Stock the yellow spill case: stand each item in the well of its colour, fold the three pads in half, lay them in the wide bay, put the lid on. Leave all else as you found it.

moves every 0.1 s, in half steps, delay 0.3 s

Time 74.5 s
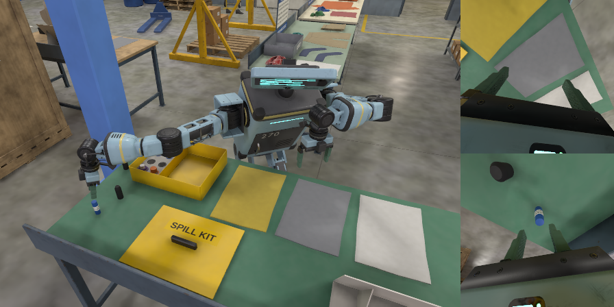C536 R351720483482598490548500412047e437666501 L581687491500600499596500529110e649644525

R500500500
hold
hold
hold
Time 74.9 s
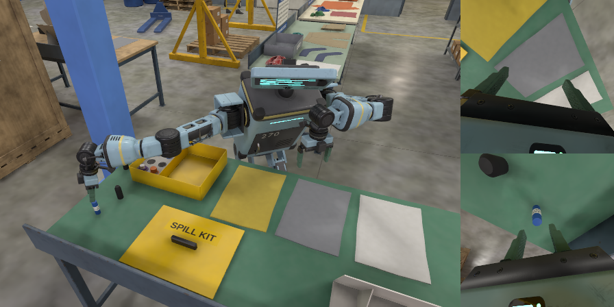C536 R350722481481598490548500412047e435668503 L581687491500600499596500529110e649644525

R502508501500500500497
R503518499500500500495
R504528498
R504534498501500498500
R503534499
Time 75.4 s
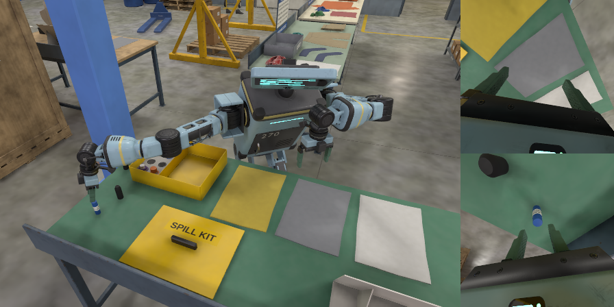C536 R350723482481598490548500412042e435668503 L581687491500600499596500529110e649644525

R500532500
R500526500
R500518500
R500510500
